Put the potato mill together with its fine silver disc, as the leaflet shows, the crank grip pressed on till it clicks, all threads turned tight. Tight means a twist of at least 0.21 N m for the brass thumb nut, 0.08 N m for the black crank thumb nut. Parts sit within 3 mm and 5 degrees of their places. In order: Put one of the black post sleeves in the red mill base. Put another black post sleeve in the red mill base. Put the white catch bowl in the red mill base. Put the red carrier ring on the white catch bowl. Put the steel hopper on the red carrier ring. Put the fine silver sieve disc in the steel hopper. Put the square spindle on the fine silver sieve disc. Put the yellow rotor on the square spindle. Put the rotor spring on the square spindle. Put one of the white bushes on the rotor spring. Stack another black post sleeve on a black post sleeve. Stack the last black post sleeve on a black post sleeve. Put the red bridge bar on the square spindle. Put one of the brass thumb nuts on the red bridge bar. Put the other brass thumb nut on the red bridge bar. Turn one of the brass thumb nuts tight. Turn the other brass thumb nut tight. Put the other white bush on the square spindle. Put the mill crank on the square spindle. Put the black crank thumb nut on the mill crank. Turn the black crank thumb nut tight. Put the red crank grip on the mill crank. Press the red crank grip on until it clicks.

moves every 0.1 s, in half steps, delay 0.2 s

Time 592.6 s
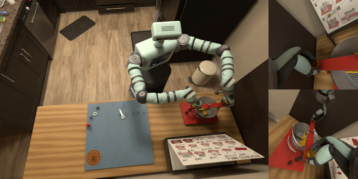C565 R607749333500600500595500469021t515522604i518556606m503556605e512716339 L663749338500600500435500576020t513477604i518444605m503445605e663711429

Rt502518495i499487496m500495498
Lt500488497
Rt501516495i499488496m501495498
Rt501514496i499489497m501496499
R496498498500514500500t500511497i499491497m501497499 L498496502500510500500
R496498498500536500500 L498496502500528500500
R496498500500550500500t500510498 L498496502500538500500
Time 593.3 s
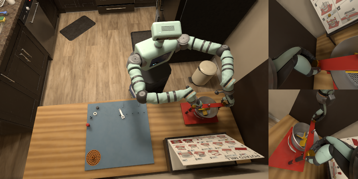C565 R607749333500600500594500466020t515523604i519556606m503555605e512716339 L663749338500600500438500578020t513477604i518444605m503445605e664711430

R496496498500556500500t502512497 L498496500500542500500t500486496i499511497
R496496498500556500500t505514496i498490497m500494498 L498496500500544500500t500485495i499513496m500504499
R496498500500556500500t505513497i498491498m500497499 L498496500500544500500t501483494
R496496502498544500500t506510497i499492498 L498496502500532500500i500513496
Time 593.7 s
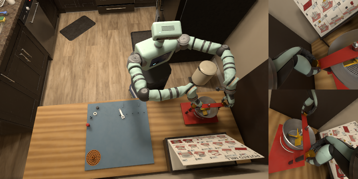C565 R607749333500600500570500428019t511523604i518555605m503554604e515709341 L663749338500600500468500595019t513477604i517444605m503446605e666715433

R498496502t506511497m500499500 L498494502500516500500t500485496i500511497
Rt508511497 Lt499487496i500510497m501502499
Lt499489497i500509497
R496496502500502500500 Lt499490498i500508498m500501500
